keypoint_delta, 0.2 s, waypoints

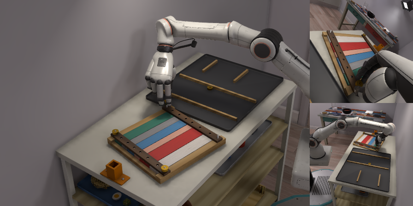R 6 1056 1610, 1 100 0, -25 0 -97, 16, tips 21 48 176, 34 84 178, 9 86 178, -14 61 79, -31 59 72. Base. Camera 1132, -2 55 83, 100 4 0

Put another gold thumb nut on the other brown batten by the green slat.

R500505500496500485504500514t499510497i499496499m500494498r500500499l501500500 B500500500
